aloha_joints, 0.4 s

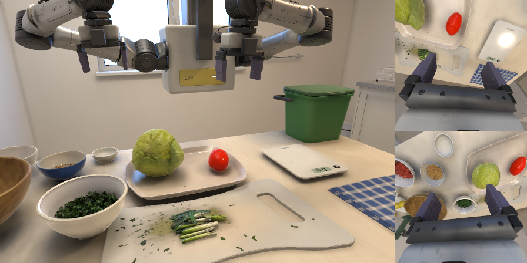R joints 144 75 -123 123 115 -100 54, 361 -374 1174, -3 4 -100, 13 99 4, 94. L joints 102 10 -86 86 105 -96 82, 501 -39 1147, -5 -3 -100, -9 100 -2, 94. Torso joints 414. Camera 1110 -342 1214, -91 28 -31, 30 95 -2
[1.782, 0.182, -1.495, 1.499, 1.824, -1.682, 1.431, 1.00, 2.518, 1.316, -2.147, 2.150, 1.999, -1.737, 0.944, 1.00, 0.414]

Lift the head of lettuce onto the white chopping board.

[1.723, 0.119, -1.486, 1.404, 1.865, -1.629, 1.595, 1.00, 2.433, 1.315, -2.178, 2.100, 2.043, -1.634, 1.188, 1.00, 0.414]
